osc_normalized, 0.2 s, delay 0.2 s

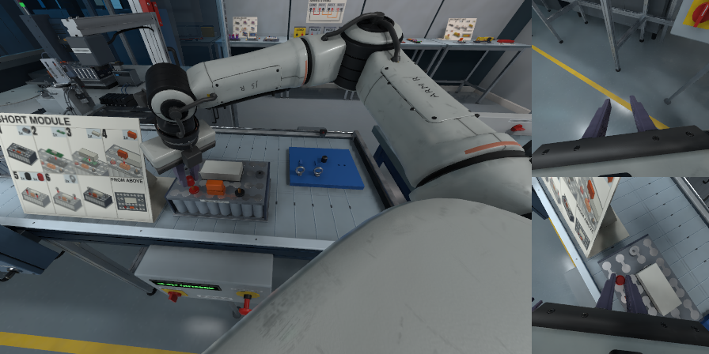R 524 -77 993, 36 7 -93, 19 -98 0, 21. L 234 359 585, 64 0 -77, 0 -100 0, 44. Base. Head -36 45. Camera 136 -48 1330, 57 -42 -71, -59 -81 0

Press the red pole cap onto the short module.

[0.000, -0.002, -0.008, 0.000, 0.000, 0.000, 0.77, 0.000, 0.000, 0.000, 0.000, 0.000, 0.000, 0.31, 0.000, 0.000, 0.000, 0.000, 0.000]
